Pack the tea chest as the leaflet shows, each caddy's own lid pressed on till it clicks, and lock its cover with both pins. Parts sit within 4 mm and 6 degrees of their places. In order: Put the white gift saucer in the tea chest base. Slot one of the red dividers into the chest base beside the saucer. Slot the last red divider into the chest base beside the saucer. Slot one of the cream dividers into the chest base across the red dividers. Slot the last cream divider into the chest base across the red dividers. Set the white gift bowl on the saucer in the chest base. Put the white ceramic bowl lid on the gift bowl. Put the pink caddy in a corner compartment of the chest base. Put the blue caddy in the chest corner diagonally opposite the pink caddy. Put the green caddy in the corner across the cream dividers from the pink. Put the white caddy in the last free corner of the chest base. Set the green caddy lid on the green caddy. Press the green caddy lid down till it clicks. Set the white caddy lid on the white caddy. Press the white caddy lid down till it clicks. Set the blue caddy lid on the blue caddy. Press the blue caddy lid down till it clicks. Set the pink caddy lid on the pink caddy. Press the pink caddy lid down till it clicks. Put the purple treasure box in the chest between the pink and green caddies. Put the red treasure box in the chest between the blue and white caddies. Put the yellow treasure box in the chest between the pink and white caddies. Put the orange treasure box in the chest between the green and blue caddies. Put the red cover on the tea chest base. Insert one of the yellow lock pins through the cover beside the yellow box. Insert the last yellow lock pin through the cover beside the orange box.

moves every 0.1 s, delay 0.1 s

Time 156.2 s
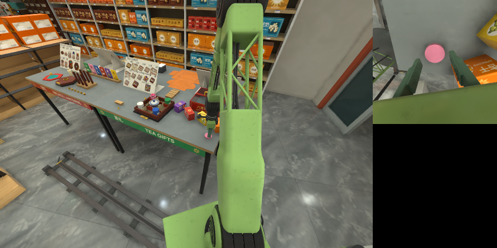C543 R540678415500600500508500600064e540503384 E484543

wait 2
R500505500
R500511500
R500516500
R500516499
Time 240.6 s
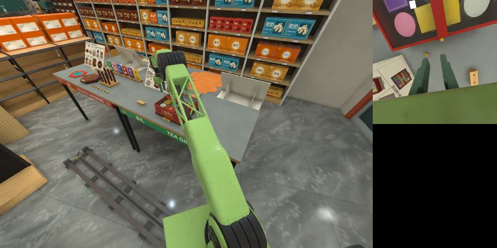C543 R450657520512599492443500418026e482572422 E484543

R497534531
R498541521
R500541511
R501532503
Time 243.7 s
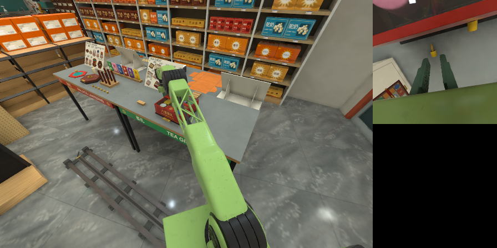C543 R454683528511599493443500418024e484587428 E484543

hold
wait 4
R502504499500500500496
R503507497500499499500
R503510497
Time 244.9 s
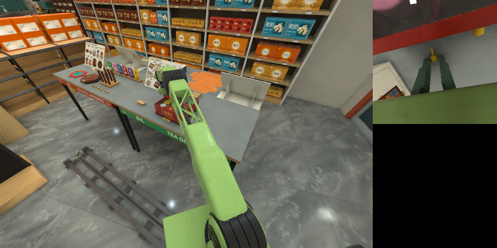C543 R455687527512599493444501417020e484588428 E484543

hold
R500500500500500500487
hold
hold
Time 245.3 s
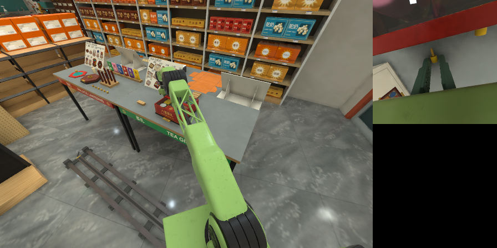C543 R455688527512599493444501417014e484588429 E484543

hold
hold
hold
R500492500500500500504
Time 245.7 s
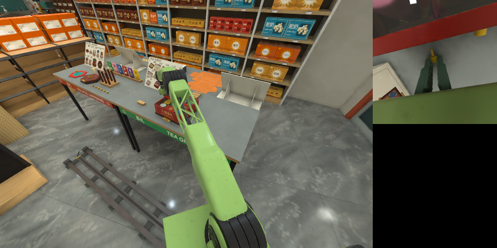C543 R455688527512599493444501417012e484588428 E484543

R500481500500498500500
R500465500500490500500
R500455501500481500500
R500448501500476500500
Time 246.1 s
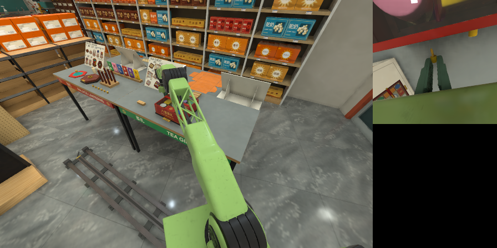C543 R455678527513599494453501412012e485580426 E484543

R501447501500474500500
R503448499500473500500
R505450497499472500500
R509455492499471500500
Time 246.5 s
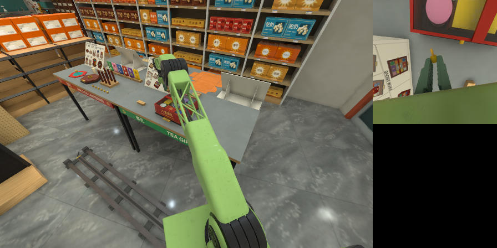C543 R456655527514599499490501401012e486566421 E484543

R514463487500471500500
R520469480500471500500
R524477474500471500500
R529486469500471500500
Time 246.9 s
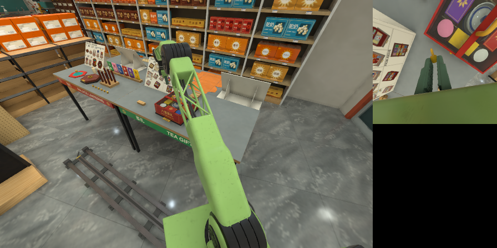C543 R464640519513599506538500407012e492544411 E484543

R533492465500472500500
R536497463500473500500
R535499462499473500500
R535499461499474500500
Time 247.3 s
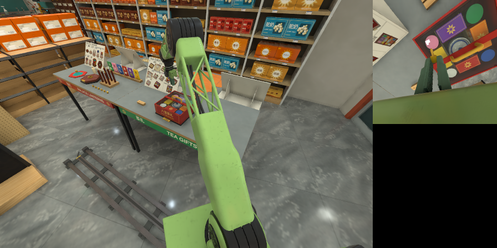C543 R477638506510599510568501427012e502523398 E484543

R536500461499474500500
R535501462500473500500
R535502462500473500500
R533505463499472500500
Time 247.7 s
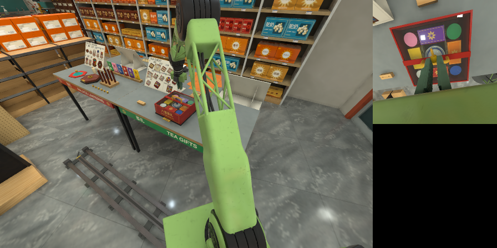C543 R492638489505599513591501459012e513509387 E484543

R531509465499471499500
R528515469500471499500
R525519472500471500500
R522525475499470500500
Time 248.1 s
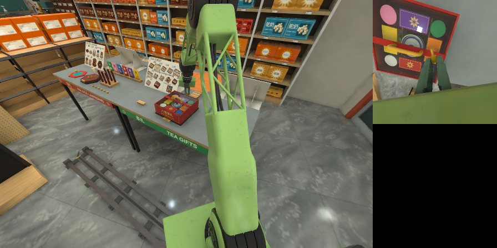C543 R505643475500599515600500500012e521503381 E484543

R519529478499470500500
R515533481500471500500
R513536485500472500500
R510541488500472500500
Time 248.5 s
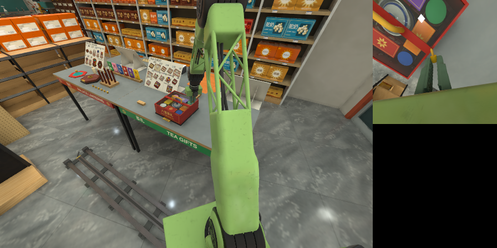C543 R513656466493599513591501542012e526505385 E484543

R507544491500472500500
R504544494500474500500
R501541497500477500500
R500532498500483500500
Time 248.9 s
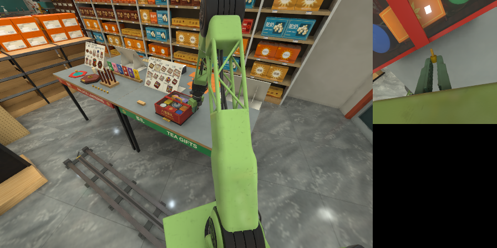C543 R515674462489599509568501574012e528515396 E484543

R500520499500489500500
R500509500501495500500
hold
hold
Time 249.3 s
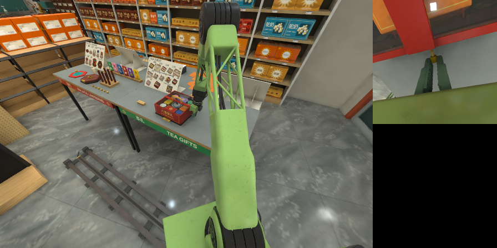C543 R515682462488599508557500582012e528519399 E484543

hold
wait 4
R498500501
R497500503
R497501504499499499500
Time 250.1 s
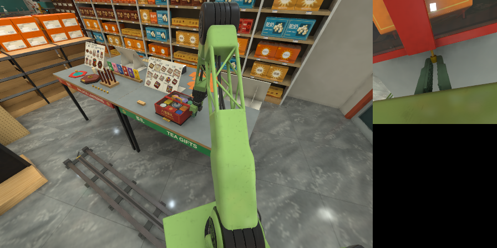C543 R515682462488599508557500582012e528519399 E484543

R498501505
R497500505
R497499503
R496500502
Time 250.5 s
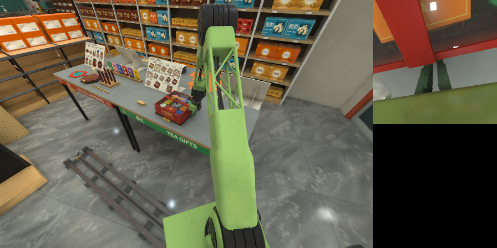C543 R513682464489599507556500583012e527520400 E484543

R496500503
R496500503
R496500503
R496500503
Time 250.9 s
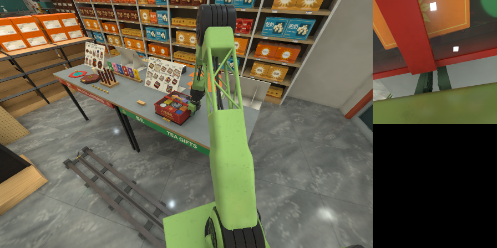C543 R512682465489599507556500583012e525521401 E484543

R496500503
R496500502
R496500502
R496500502
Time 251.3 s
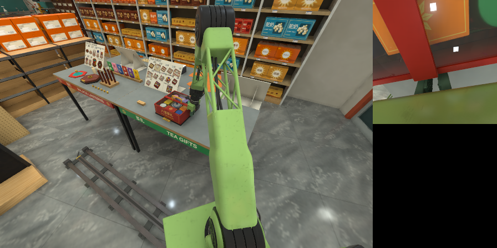C543 R511682466489599507557500582012e525521401 E484543

R497500501500500500500
R498500500
hold
hold
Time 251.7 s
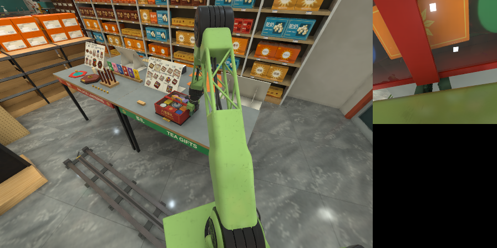C543 R510682467489599507557500582012e524521401 E484543

R500500500500500500500
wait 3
R500500500500500500510
hold
hold
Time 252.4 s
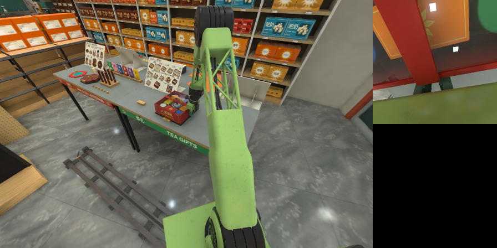C543 R510682467489599507557500582022e524521401 E484543

hold
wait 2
R505497496500500500538
R510492492
R513481491
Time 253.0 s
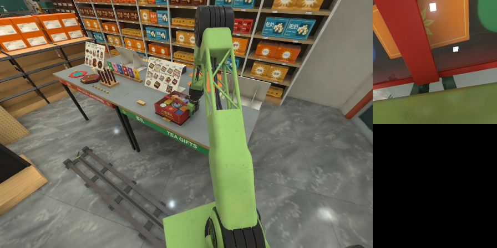C543 R511681466489599507557500582028e526520399 E484543

R513470492
R511459492
R509452493
R508451494
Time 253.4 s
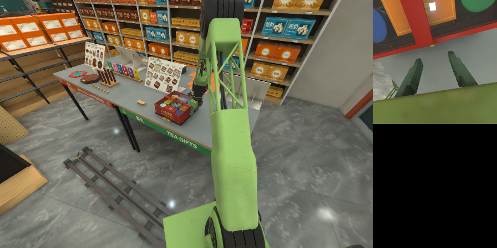C543 R516667462489599508557500582060e529509389 E484543

R508455495
R506467496
R504480498
R502491500
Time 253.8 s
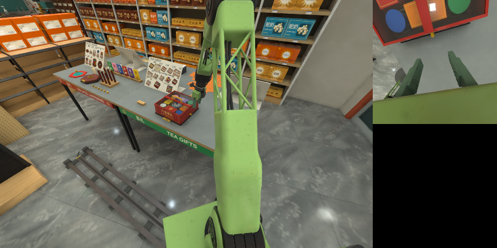C543 R519649460489599507557500582060e532500379 E484543

R500497500
hold
hold
hold
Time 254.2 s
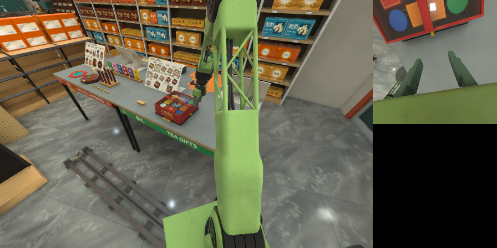C543 R519649460489599507557500582060e532500379 E484543

hold
hold
hold
hold
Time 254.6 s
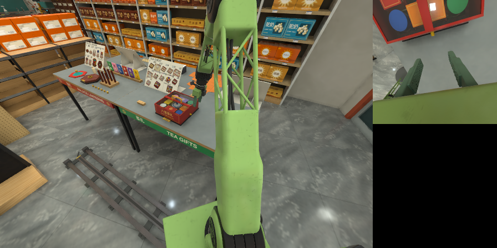C543 R519649460489599507557500582060e532500379 E484543

hold
hold
hold
hold
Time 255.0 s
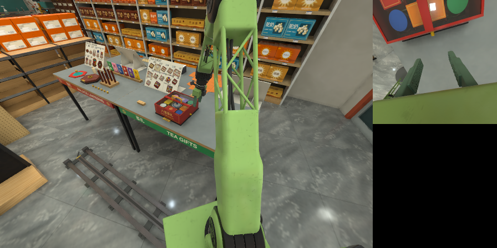C543 R519649460489599507557500582060e532500379 E484543

done
